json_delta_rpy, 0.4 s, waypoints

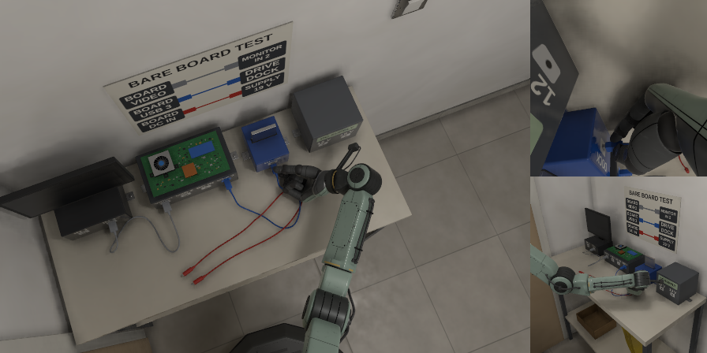R 712 -166 48, 63 77 -8, -30 15 -94, 0, tips 12 50 146, 23 69 151, 8 54 76, -13 52 67. Camera 354 -27 1418, 25 -7 -97, -28 -96 0

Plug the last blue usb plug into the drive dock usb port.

{"arm": {"position": {"x": 9.8, "y": 5.3, "z": 5.8}, "rotation": {"roll": 0.3, "pitch": 0.5, "yaw": 0.1}, "thumb": {"thumb_x": 11.0, "thumb_y": 26.1, "thumb_z": -11.0}, "index": {"index_x": 4.6, "index_y": -36.1, "index_z": -17.6}, "middle": {"middle_x": 0.0, "middle_y": 0.1, "middle_z": 0.0}, "ring": {"ring_x": 0.0, "ring_y": 0.0, "ring_z": -0.1}}}
